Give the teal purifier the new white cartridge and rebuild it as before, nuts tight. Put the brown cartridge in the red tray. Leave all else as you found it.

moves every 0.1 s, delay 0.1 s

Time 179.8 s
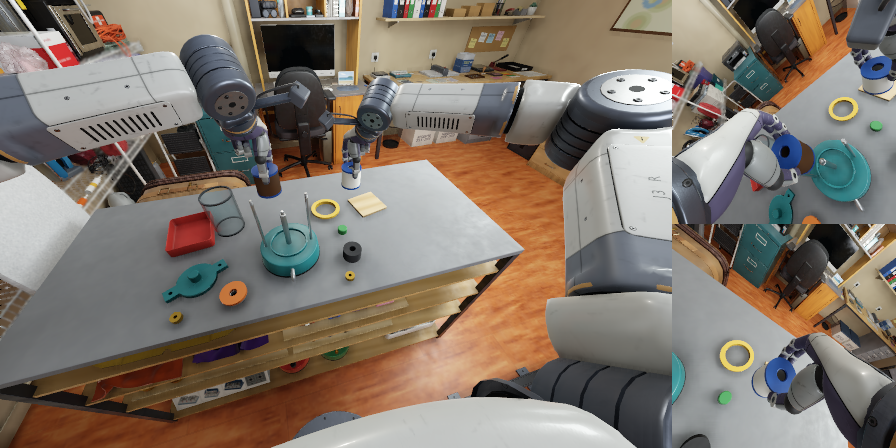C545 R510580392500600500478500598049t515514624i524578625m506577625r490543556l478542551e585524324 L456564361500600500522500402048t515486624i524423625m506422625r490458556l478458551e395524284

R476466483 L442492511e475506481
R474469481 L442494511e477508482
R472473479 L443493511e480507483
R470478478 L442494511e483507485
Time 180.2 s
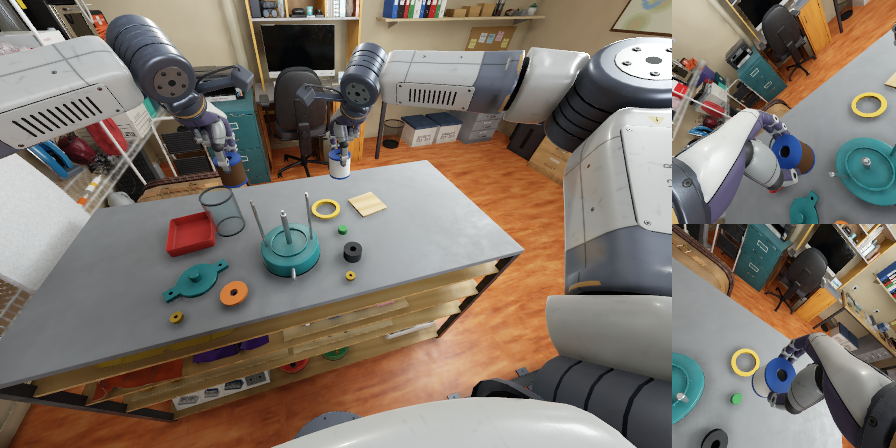C545 R500568385500600500478500598049t515514624i524578625m506577625r490543556l478542551e580518323 L434561366500600500522500402048t515486624i524423625m506422625r490458556l478458551e386527277

R467483476 L442497512e485507486
R465486475 L442503511e486509488
R465493474 L445512510e487512490
R464499474 L448522510e488516492
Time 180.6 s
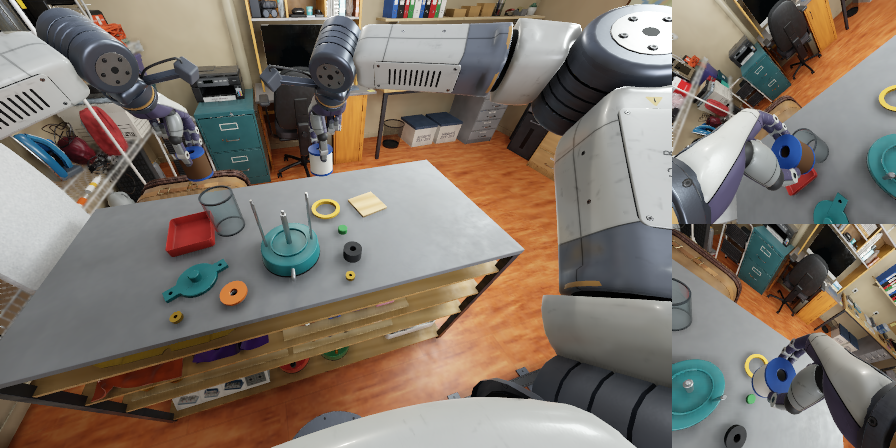C545 R488562376500600500478500598049t515514624i524578625m506577625r490543556l478542551e571512323 L412561370500600500521500402048t515486624i524423625m506422625r490458556l478458551e381530273

R465504474 L456534509e489520493
R466505475 L463542507e490522494
R469506477 L470549505e491524495
R472506479 L474553504e493523497
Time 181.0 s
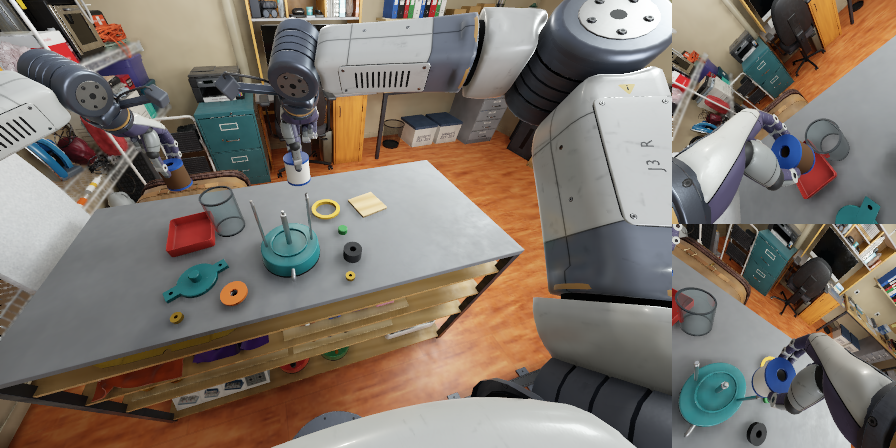C545 R474563366500600500478500598049t515514624i524578625m506577625r490543556l478542551e561510324 L396574373500600500521500402048t515486624i524423625m506422625r490458556l478458551e377538270

R477504483 L478553504
R483503487 L480554504
R491502492 L480553504
L481549504
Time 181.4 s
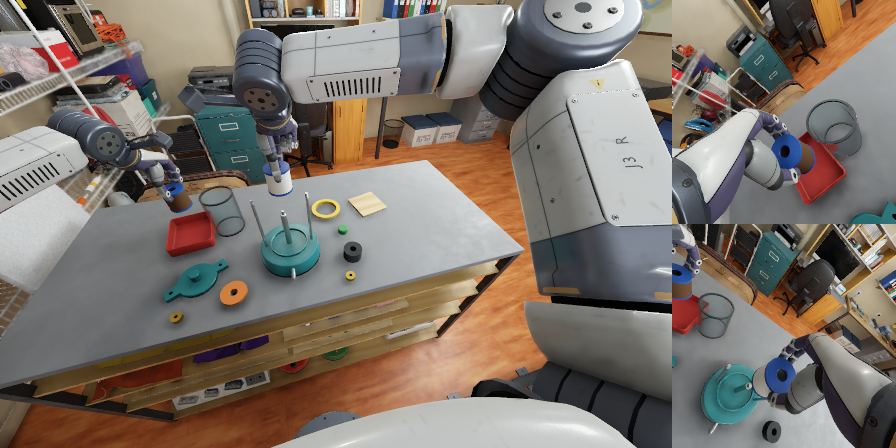C545 R466565360500600500478500598049t515514624i524578625m506577625r490543556l478542551e554510324 L387595375500600500522500402048t515486624i524423625m506422625r490458556l478458551e375548270

L484540503
R500499500 L489529502
L494515501
hold
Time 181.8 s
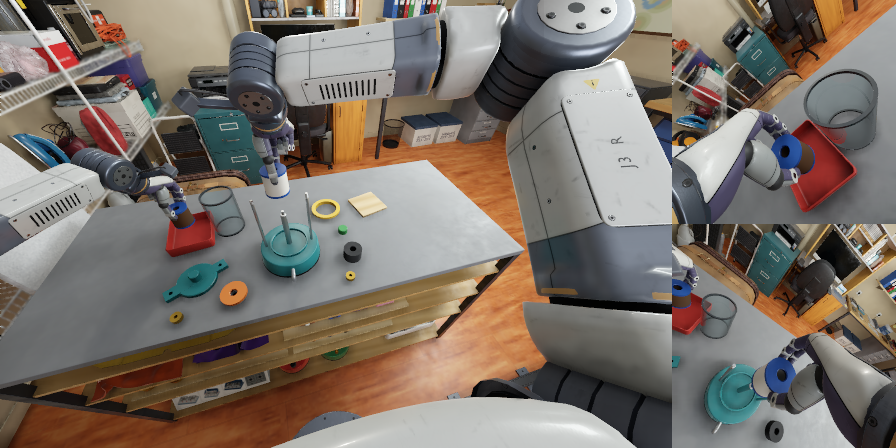C545 R466565360500600500478500598049t515514624i524578625m506577625r490543556l478542551e554510324 L381610376500600500522500402048t515486624i524423625m506422625r490458556l478458551e376554270

hold
hold
hold
hold
R501509500501500501500 L501508500501499500500e500501500
